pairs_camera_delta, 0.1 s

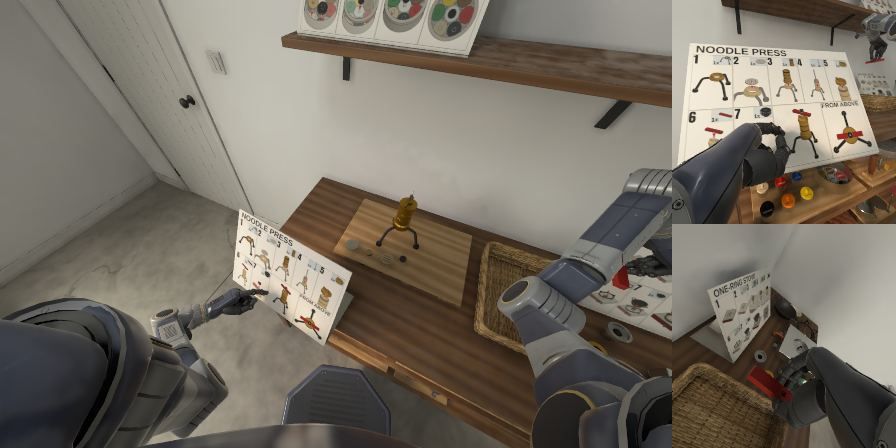R 681 97 534, 0 62 79, 88 37 -29, 15, tips 15 31 124, 23 62 125, 6 61 124, -10 43 56, -22 42 51. L -267 282 742, 73 47 49, -44 88 -19, 0, tips 33 -78 95, 29 -110 121, 5 -40 64, -10 -37 59, -22 -37 55. Base. Head 7 52. Camera 803, 0 -62 -78

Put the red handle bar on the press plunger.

R: position x=+0 y=+0 z=+0 grip=-15 thumb thumb_x=+2 thumb_y=+16 thumb_z=-5 index index_x=-1 index_y=-9 index_z=-3 middle middle_x=+0 middle_y=-7 middle_z=-3 ring ring_x=+0 ring_y=+0 ring_z=+0 little little_x=+0 little_y=+0 little_z=+0 | L: position x=+2 y=-1 z=+4 thumb thumb_x=+0 thumb_y=+0 thumb_z=+1 index index_x=+0 index_y=+0 index_z=+0 middle middle_x=+0 middle_y=-1 middle_z=+0 ring ring_x=+0 ring_y=+0 ring_z=+1 little little_x=+0 little_y=+0 little_z=+0 | base forward=+0 left=+0 turn_left=+0.0
